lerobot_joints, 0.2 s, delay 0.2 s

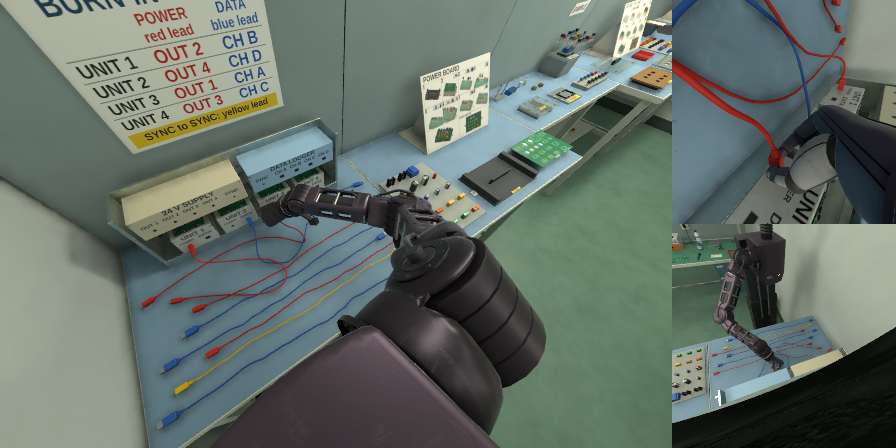R joints 30 45 -46 85 49 -35 -71, 568 -235 920, 67 -32 -67, 20 95 -26, 3, tips 13 27 104, 13 49 105, 6 38 55, -9 36 48, -19 35 44. Torso joints 815. Base. Head -45 55. Camera 102 -54 1525, 41 -40 -82, -71 -71 0
{"j1.pos": 29.6, "j2.pos": 44.6, "j3.pos": -46.2, "j4.pos": 85.1, "j5.pos": 49.4, "j6.pos": -35.0, "j7.pos": -70.7, "grip.pos": 4, "thumb_x.pos": 13.0, "thumb_y.pos": 27.1, "thumb_z.pos": 104.0, "index_x.pos": 13.4, "index_y.pos": 48.7, "index_z.pos": 105.3, "middle_x.pos": 5.8, "middle_y.pos": 37.6, "middle_z.pos": 54.5, "ring_x.pos": -8.6, "ring_y.pos": 35.7, "ring_z.pos": 48.4, "little_x.pos": -18.6, "little_y.pos": 35.0, "little_z.pos": 43.6, "t1.pos": 814.7, "forward.pos": 0.0, "left.pos": 0.0, "turn_left.pos": 0.0, "pan.pos": -44.9, "tilt.pos": 55.1}

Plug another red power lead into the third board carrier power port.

{"j1.pos": 31.0, "j2.pos": 43.8, "j3.pos": -46.7, "j4.pos": 83.2, "j5.pos": 50.7, "j6.pos": -34.9, "j7.pos": -72.1, "grip.pos": 0, "thumb_x.pos": 14.0, "thumb_y.pos": 33.3, "thumb_z.pos": 102.3, "index_x.pos": 14.4, "index_y.pos": 42.7, "index_z.pos": 103.1, "middle_x.pos": 5.7, "middle_y.pos": 37.6, "middle_z.pos": 54.1, "ring_x.pos": -8.6, "ring_y.pos": 35.8, "ring_z.pos": 48.5, "little_x.pos": -18.3, "little_y.pos": 35.0, "little_z.pos": 43.6, "t1.pos": 814.7, "forward.pos": 0.2, "left.pos": -0.1, "turn_left.pos": 0.0, "pan.pos": -44.8, "tilt.pos": 55.0}
